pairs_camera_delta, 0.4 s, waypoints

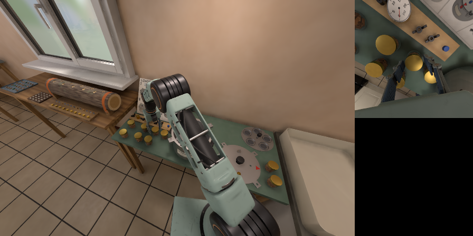R -161 80 853, -1 70 71, 87 -35 35, 64. Base. Camera 724, 0 -70 -71

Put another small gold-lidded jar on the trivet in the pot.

position x=+0 y=+0 z=+0 grip=-22 | base forward=+0 left=+0 turn_left=+0.0
